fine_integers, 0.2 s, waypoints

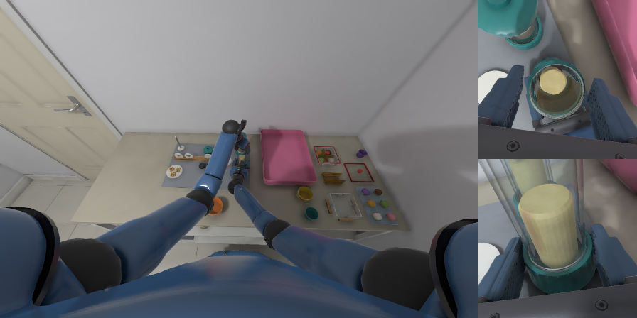R 656 -1 32, 93 -13 -35, -14 -99 0, 68. L 659 -3 157, 30 -22 -93, -57 -82 1, 68. Base. Camera 103 2 834, 58 2 -81, 3 -100 0
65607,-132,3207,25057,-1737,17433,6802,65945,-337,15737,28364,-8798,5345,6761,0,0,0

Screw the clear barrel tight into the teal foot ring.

65655,-127,3174,25090,-1763,17454,5808,65877,-326,15641,29664,-8916,1664,6761,4,-2,-1
